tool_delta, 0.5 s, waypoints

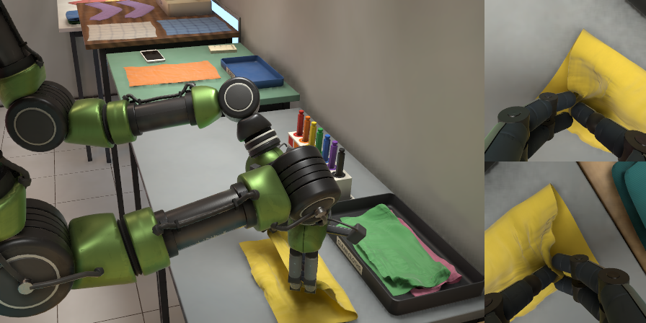R 96 573 688, 0 100 0, -24 0 -97, 0, tips 0 -17 144, 12 -4 145, -12 -5 144. L 46 574 868, 0 100 0, 72 0 -69, 0, tips 0 15 144, 12 2 145, -12 1 145. Base. Camera 634, 0 46 89, 100 0 0

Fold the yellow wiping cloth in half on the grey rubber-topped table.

R471517527500500500500t500507497i500495497m500496498 L472484527500500500500t500490496i500507497m500506497 B500500500
